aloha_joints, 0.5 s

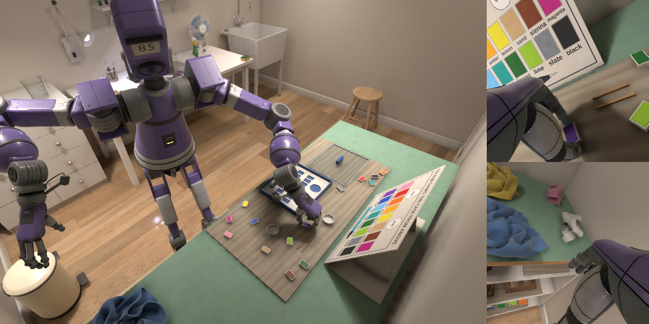R joints 85 116 -80 135 -123 52 -121, 312 -451 187, 0 0 -100, 91 -43 0, 96, tips 15 -12 123, 21 106 124, 4 106 125, -13 107 122. L joints 70 51 -70 88 31 -67 76, 563 318 24, 1 0 -100, -87 -50 -1, 15, tips 15 -26 124, 15 -67 125, 6 -43 74, -10 -40 65. Torso joints 494. Base. Camera 967 -173 854, -66 37 -65, 51 86 -3
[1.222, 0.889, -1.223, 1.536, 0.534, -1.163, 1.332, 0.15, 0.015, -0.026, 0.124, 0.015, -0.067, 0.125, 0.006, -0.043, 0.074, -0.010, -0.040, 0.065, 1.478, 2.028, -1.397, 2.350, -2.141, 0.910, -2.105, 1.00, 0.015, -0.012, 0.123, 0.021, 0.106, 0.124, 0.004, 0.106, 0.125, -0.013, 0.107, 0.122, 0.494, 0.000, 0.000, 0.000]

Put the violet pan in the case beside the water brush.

[1.248, 0.969, -1.190, 1.648, 0.593, -1.222, 1.289, 0.00, 0.016, -0.034, 0.122, 0.016, -0.060, 0.124, 0.006, -0.043, 0.069, -0.010, -0.040, 0.060, 1.478, 2.029, -1.397, 2.351, -2.141, 0.910, -2.105, 1.00, 0.015, -0.012, 0.123, 0.021, 0.106, 0.124, 0.004, 0.106, 0.125, -0.013, 0.107, 0.122, 0.494, 0.000, 0.000, 0.000]
